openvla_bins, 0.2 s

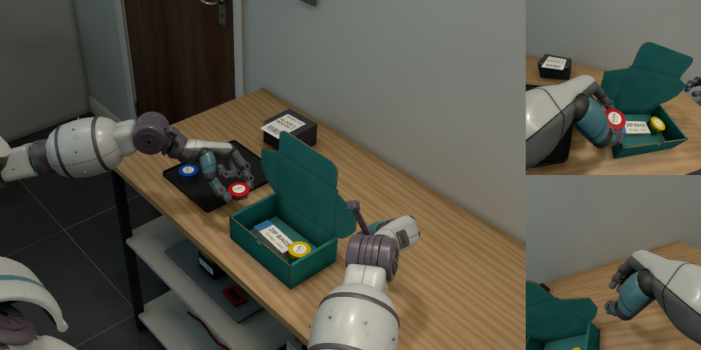R 245 123 1469, -26 8 96, 94 -20 27, 29, tips 21 33 153, 30 83 154, 6 83 155. L -63 35 1682, 51 86 -4, -74 41 -54, 30, tips 21 -24 153, 22 -92 155, 9 -55 78. Base. Camera 1153, 0 -80 -60

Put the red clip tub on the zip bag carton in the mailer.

128 128 128 128 128 128 64 128 128 128 128 128 128 128 128 128 152 143 109 128 132 131 30 128 128 128 128 128 128 128 128 128 128 128 128
